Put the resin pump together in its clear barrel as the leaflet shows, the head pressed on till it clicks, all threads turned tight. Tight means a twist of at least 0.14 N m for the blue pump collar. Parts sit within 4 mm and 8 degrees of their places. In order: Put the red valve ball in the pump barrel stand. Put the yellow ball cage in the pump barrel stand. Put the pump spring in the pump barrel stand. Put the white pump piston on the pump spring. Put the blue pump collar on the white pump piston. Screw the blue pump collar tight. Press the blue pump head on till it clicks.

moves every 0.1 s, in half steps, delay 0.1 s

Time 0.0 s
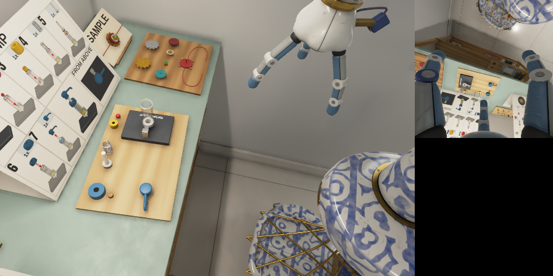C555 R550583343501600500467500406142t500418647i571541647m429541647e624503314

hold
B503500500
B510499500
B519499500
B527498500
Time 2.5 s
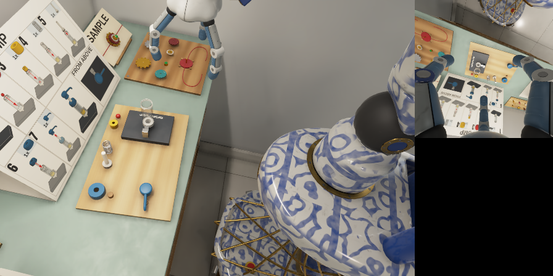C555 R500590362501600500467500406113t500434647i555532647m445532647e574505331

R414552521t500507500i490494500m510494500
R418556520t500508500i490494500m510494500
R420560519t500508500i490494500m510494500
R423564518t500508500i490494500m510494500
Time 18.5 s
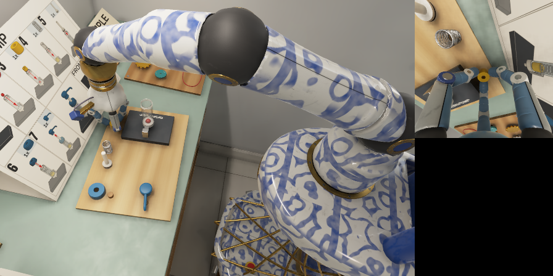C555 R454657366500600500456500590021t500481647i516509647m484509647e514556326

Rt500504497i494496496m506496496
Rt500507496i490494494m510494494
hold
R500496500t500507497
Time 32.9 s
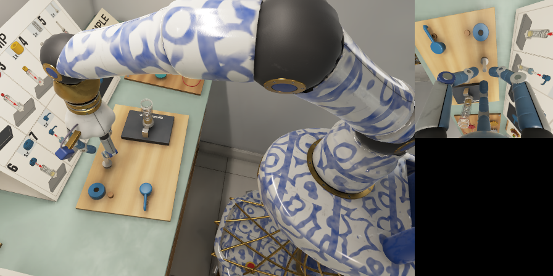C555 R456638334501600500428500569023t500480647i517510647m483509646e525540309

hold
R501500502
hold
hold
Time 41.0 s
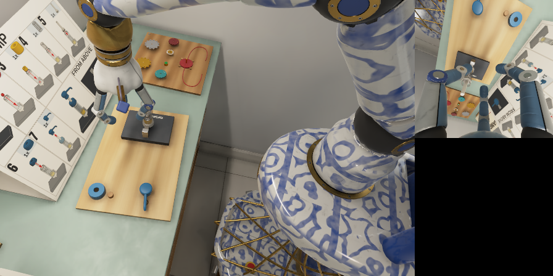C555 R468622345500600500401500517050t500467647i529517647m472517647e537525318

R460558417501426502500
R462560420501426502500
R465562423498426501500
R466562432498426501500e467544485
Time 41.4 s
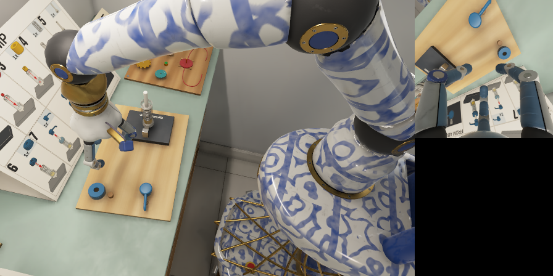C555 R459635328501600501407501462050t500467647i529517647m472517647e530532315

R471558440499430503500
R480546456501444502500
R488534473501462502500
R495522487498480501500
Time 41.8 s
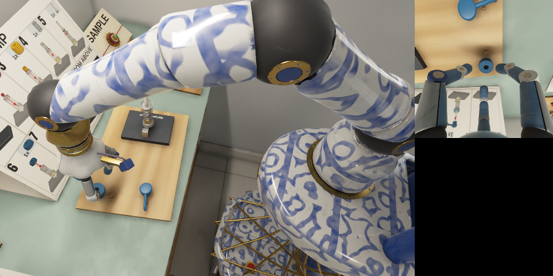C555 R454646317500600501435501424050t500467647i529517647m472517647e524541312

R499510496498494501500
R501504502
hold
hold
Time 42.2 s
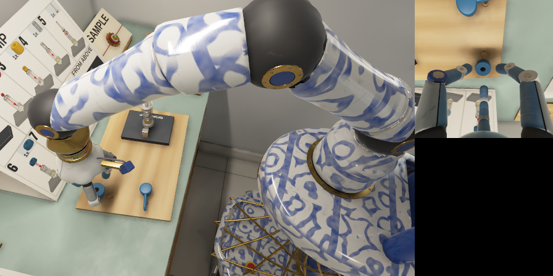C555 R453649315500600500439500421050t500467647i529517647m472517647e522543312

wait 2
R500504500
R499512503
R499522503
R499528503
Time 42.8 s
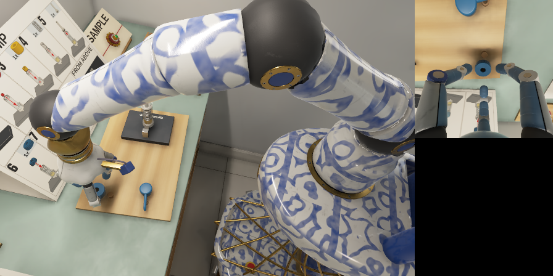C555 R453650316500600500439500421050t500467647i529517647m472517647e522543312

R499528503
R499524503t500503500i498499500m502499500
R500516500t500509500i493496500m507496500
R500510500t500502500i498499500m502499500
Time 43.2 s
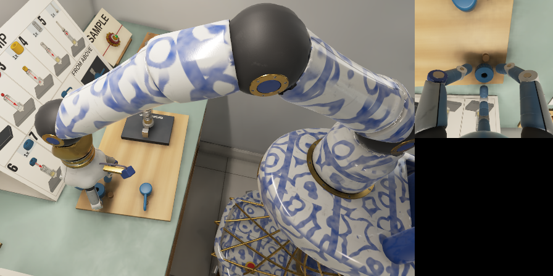C555 R453656316500600500439500421050t500468647i529517647m472517647e520547313

R500506500t500505498i493496498m507496498
R500502500t500504500i497498500m503498500
Ri496498500m504498500
Rt500499500i500500501m500500501
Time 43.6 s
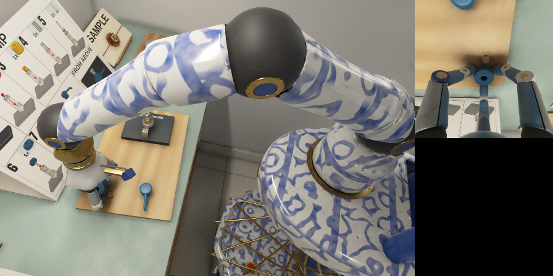C555 R453658316500600500439500421036t500474646i523513646m478513646e520547313

Rt500503498i494497498m505497498
Rt500507496i489494495m511494495
Rt500510496i487492494m513492494
hold
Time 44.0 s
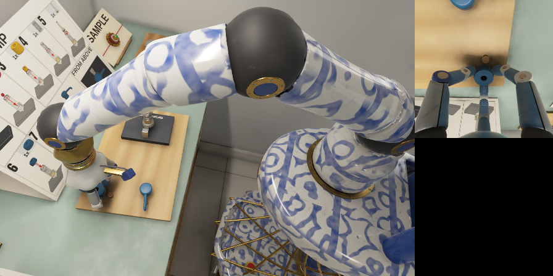C555 R453657316500600500439500421034t500475646i521513646m479513646e520547313

R500496500i489493495m511493495
R500486500
R501472504500496500500
R509452518500480500500
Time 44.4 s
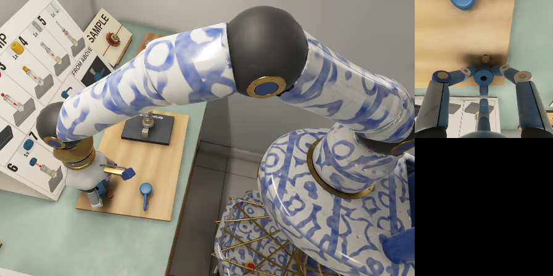C555 R453656316500600500439500421033t500475646i521512646m479512646e520547313

R518434536500460500500
R527426556500438500500
R533424567502420499500
R537428576502412499500e543446552
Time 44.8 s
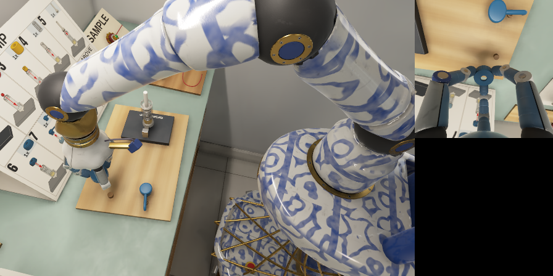C555 R457644323499600500464499407033t500475646i521512646m479512646e526537319

R538434578502412499500e542452550
R538436580501412497500
R539438582501412497500
R541444583501412497500
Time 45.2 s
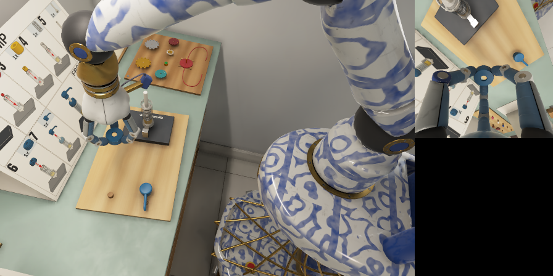C555 R464629340499600500529500404033t500475646i521512646m479512646e535526331

R541448583500412500500
R538456580500412500500
R535466572501416497500
R527488556501432497500e529498560
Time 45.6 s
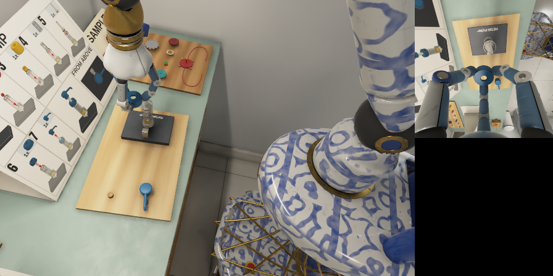C555 R473617357499600500581501442033t500475646i521512646m479512646e545519342

R518504536500454500500e526510582
R507508519500476500500e519512563
R502506506e507508530
Ri488494495e500504513
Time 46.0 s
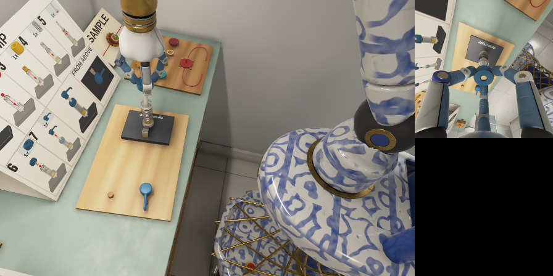C555 R477617366500600500597500476033t500475646i521512646m479512646e551520355

hold
Re502504510
hold
hold
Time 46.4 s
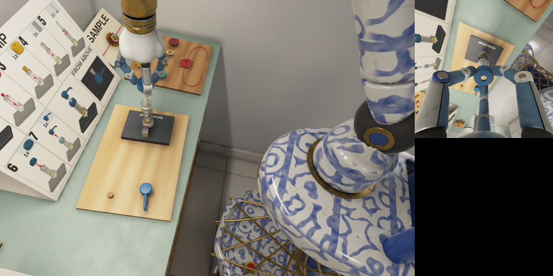C555 R477617366500600500597500476033t500475646i521512646m479512646e551521357

hold
R499506496
R500514494
R500522494
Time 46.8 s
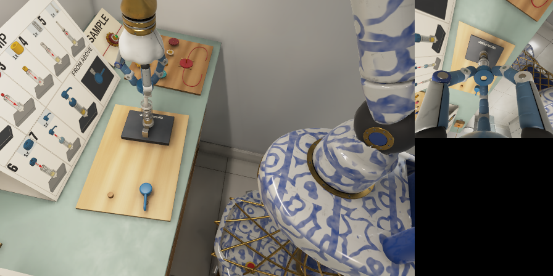C555 R477618365500600500597500476033t500475646i521512646m479512646e551521358

R501524497
R500522500
R500518500
R500520500
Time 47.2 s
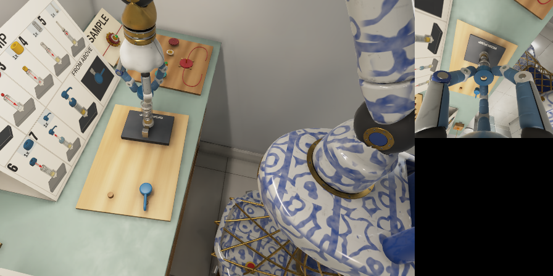C555 R477623365500600500597500476033t500475646i521512646m479512646e549522358

R500524500
R500526500
R500522500
R500516500
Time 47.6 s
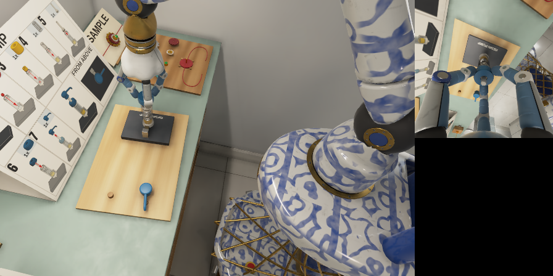C555 R477628365500600500597500476033t500475646i521512646m479512646e548524359

R500512500
R500510500
R500510500
hold
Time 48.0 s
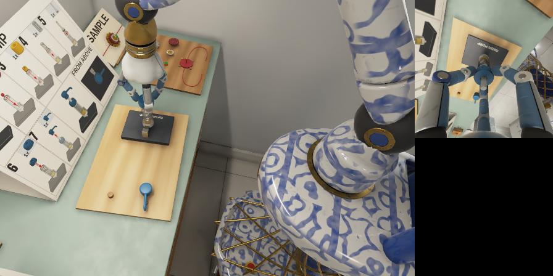C555 R477630364500600500597500476033t500475646i521512646m479512646e547525360

hold
R498504501500526500500
R498504501500556500500
R498504501500582500500
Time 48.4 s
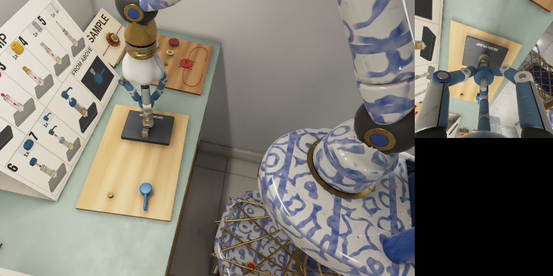C555 R477631364500600500593500464033t500475645i521512646m479512646e546525359

R498504501500598500500
R498502501500606500500
R500502500500608500500
R500504500500608500500
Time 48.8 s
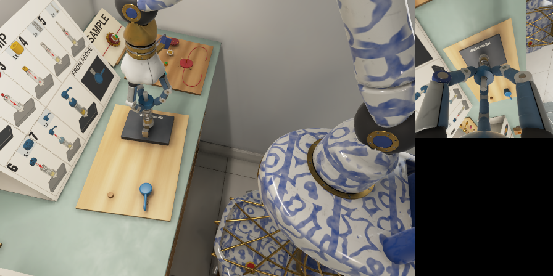C555 R477631364500600500546500411033t500475645i521512646m480513645e545524354

R498504501500608500500
R498502501500606500500
R499502498500606500500
R499504498500608500500
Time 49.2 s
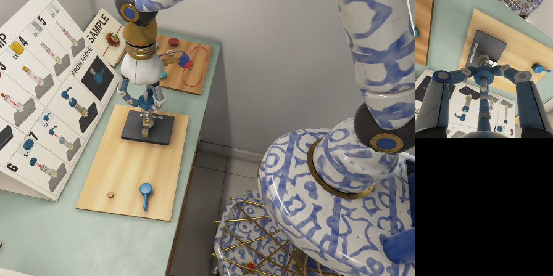C555 R477631365500600500469500405033t500475645i521512646m480512645e543523349

R499504498500608500500
R499502498498608501500
R499502498498608501500
R499502498500608500500
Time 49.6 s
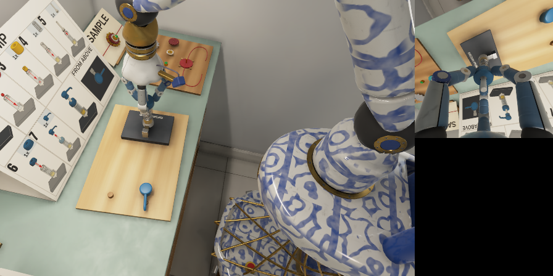C555 R477631365500600500410500456033t500475646i521512646m479512645e542523344

R499502498500608500500
R499502498498608501500
R499502498498608501500
R499502496498608501500
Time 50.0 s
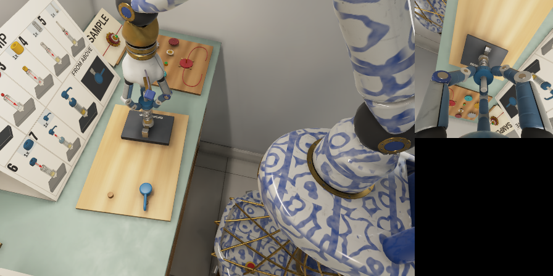C555 R477631365500600500406500534033t500475646i521512646m479512645e540523338

R499502496500606500500
R499502496500608500500
R499502496498608501500t500508497i489494495m511492495e486510467
R499502496498608501500
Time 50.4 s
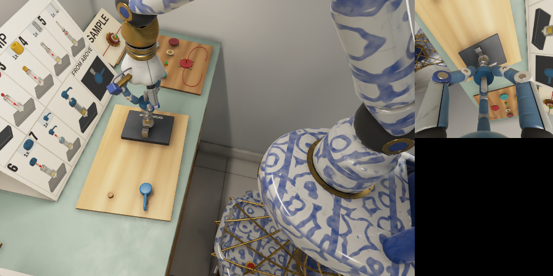C555 R477631365500600500458500591033t500476645i520512646m479512646e538524333

R499502496498606501500
R499502496498606501500
R499502496498608501500
R496502495500608500500
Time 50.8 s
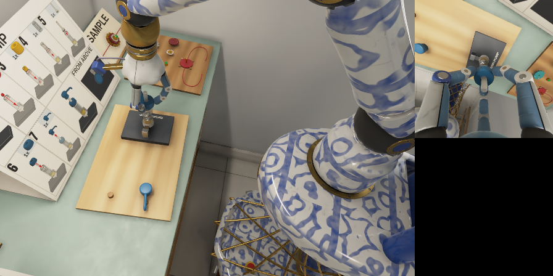C555 R478631365500600500536500593033t500476645i521513646m479512646e535526327

R496502495500608500500
R498502494498608501500
R498502494498608501500
R496502495498608501500
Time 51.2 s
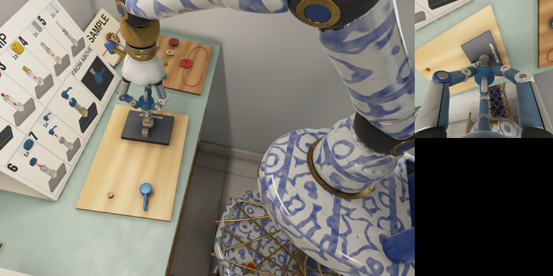C555 R478631365500600500592500539033t500476645i522513646m479513645e533528321

R496502495498604501500
R496502495500590500500t500507498i487493494
R498502494500570500500
R497502497498540501500
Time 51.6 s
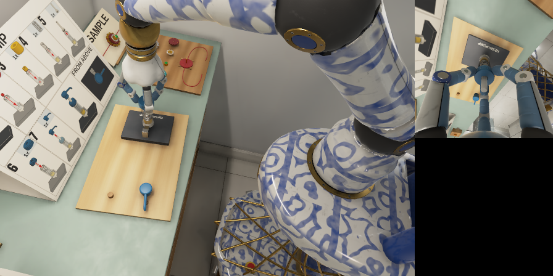C555 R477631365500600501596500471033t500476646i522512646m480513645e531532315

R497502497
hold
R496502495500500500500
Ri486495495m508491496e495506493
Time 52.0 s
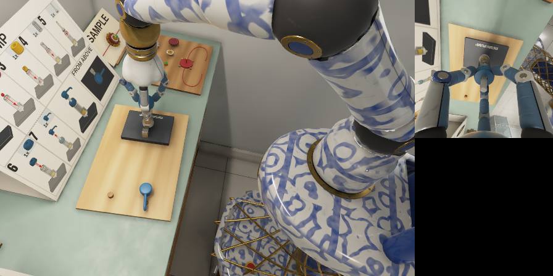C555 R478632365500600500592500460033t500475646i522512645m481512645e530532314

hold
hold
R497502497500498500500t500506498i489496496m506494497
R497502497500494500500t500502499i496498499m502498499
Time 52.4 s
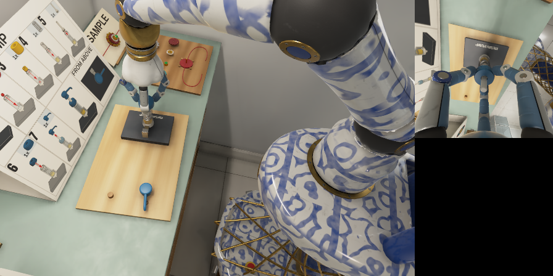C555 R478631365500600500592500460033t500475646i522512646m480512645e530533313

Rt500499500i501500500m500501500
R499502496498494501500t500498500i501500500m499501500
R499502496498476501500t500498500i502500500m499501500
R499502498500452500500t500498500i501500500m498501500
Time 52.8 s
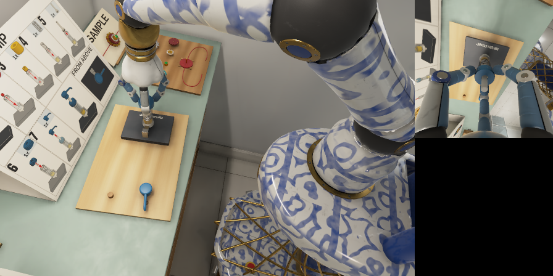C555 R477632364500600500594500466037t500474646i525514646m479513645e530533313

R498500501500426500500t500497500i502501500m497501500
R498498501500406500500
R500498500500396500500i501500499
R500498500501392502500
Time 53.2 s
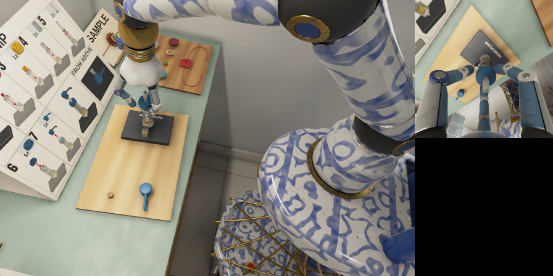C555 R477632364500600500597500524042t500471646i527515646m477514645e531530317

R500498500501394502500t500499500i499500500m498501500
R501498502502396499500i500500501m497501501
R501500502502394499500t500499501i500501501
R501500502500394500500t500499501
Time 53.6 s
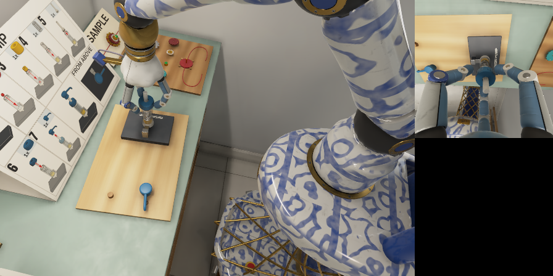C555 R477632364500600500550500586044t500470646i527515646m475515646e534527324

R500498500500396500500
R500498500500394500500i501500500
R502500499500394500500m499501500
R501498502500394500500
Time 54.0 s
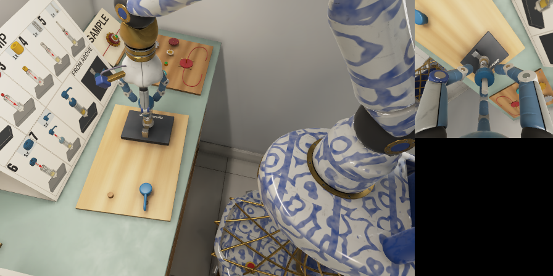C555 R477632364500600500474500596046t500469647i527516646m474515646e537525330

R501498502500394500500
R500500500500394500500
R500500500500394500500
R500498500500394500500
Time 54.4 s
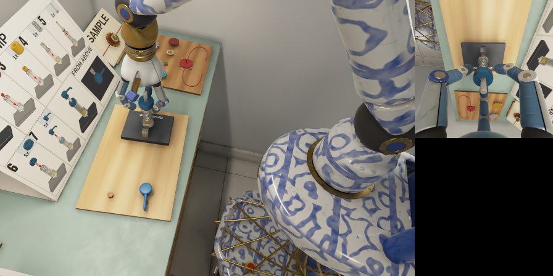C555 R477632364500600500413500548047t500469647i527516646m473516646e539523336

R500498500500394500500
R501500502502396499500e504500518
R501500502502394499500
R500500500500394500500
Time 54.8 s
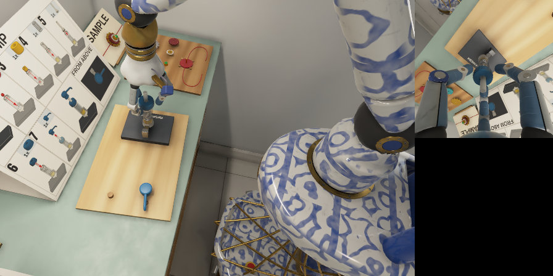C555 R477631364500600500404500471047t500469647i527516646m473516646e541523341

R500500500500394500500
R502500499500394500500
R502500499500394500500
R501498502502394499500
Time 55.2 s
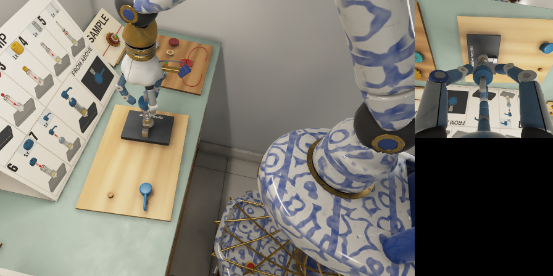C555 R477631364500600500454500411047t500469647i528516646m473516646e542523347

R501498502502394499500
R500500500500394500500
R500500500500394500500
R500500500500394500500
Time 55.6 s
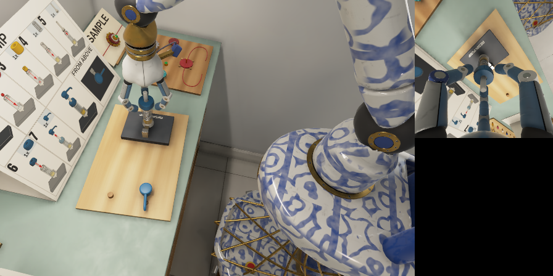C555 R477631364500600500531500405047t500469647i528516646m473516646e544524352

R500500500500394500500
R500500500500398500500t500504500i498499500m502498500
R502498499500412500500t500506500i493496500m507496500
R502498499500432500500t500506500i492496500m504497500
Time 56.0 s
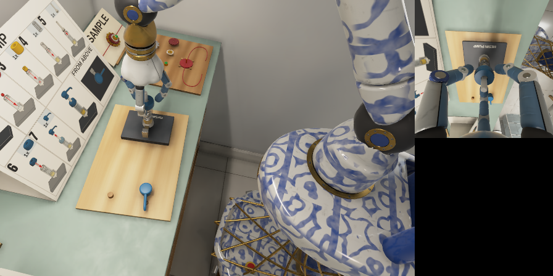C555 R477631364500600500589500454044t500471647i527515646m474515646e546525358

R500500500500462500500t500506500i496498500m504498500
R500500500500486500500t500502499i499500500
Rt500505498i496496498m505497498
Rt500508496i491493495m510494496
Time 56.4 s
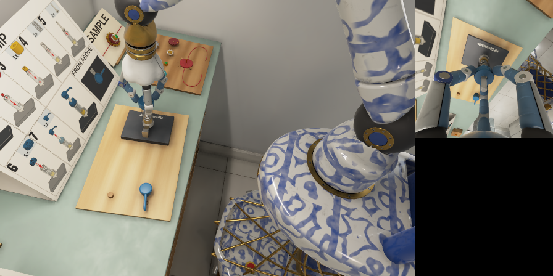C555 R477631364500600500597500477036t500475647i522514647m478513647e547526361

R500500500m509495496
Rt500509497i491493496
R500498500500506500500
R500498500500528500500
R500500500500552500500t500508497m508495497
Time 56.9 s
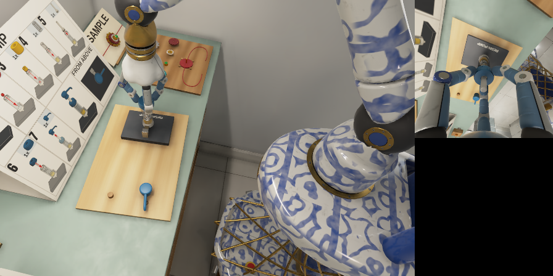C555 R477631364500600500597500475033t500475646i521513646m479512646e547526361

R500500500500578500500
R500500500500598500500
R500500500500604500500t500510496i488493495m509493496
R499498498500606500500t500511496i487492495m511492495
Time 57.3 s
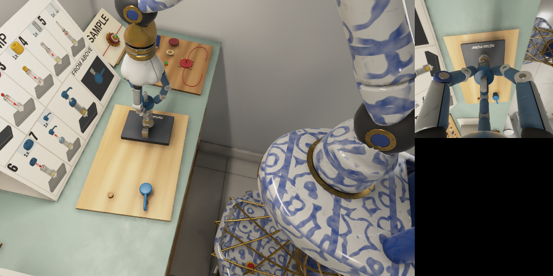C555 R477631364500600500569500428033t500476646i522512646m480513646e545525357

R499498498500608500500i486492494e491492465
R499500498500606500500
R499500498500604500500m511492495
R500498500500606500500
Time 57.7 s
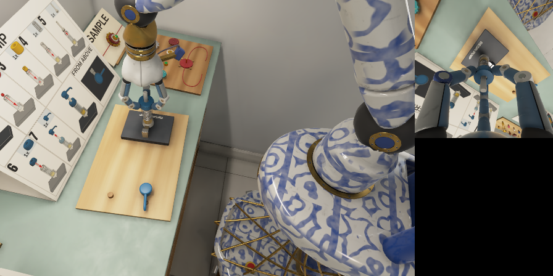C555 R477631364500600500497500400033t500475647i522512646m480512646e543523350

R499498498500606500500
R499500498498606501500
R499500498498606501500
R499498498500606500500
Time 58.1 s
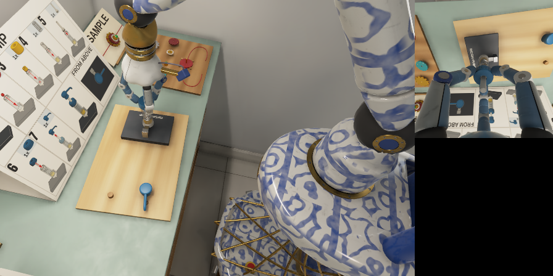C555 R477631364500600500427500432033t500475647i521512646m479512646e542523345

R499498498500606500500
R499500498500606500500
R499500498498606501500t500512495i489492494m513493494
R499498498498606501500
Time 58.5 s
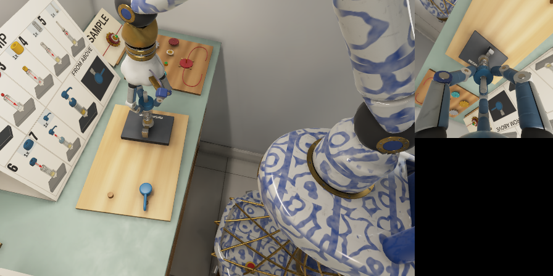C555 R477632365500600500400500505033t500475647i520512646m479511646e540523340

R499498498500606500500
R499500496500606500500
R499498496500606500500e489506466
R499498496498606501500
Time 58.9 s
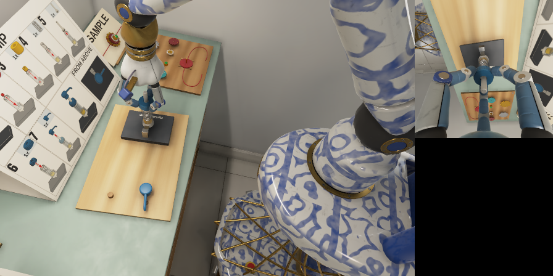C555 R477632365500600500434500575033t500476646i520512646m479512646e538524334

R499500496500606500500
R499498496500604500500
R499498496500606500500
R499500496498608501500
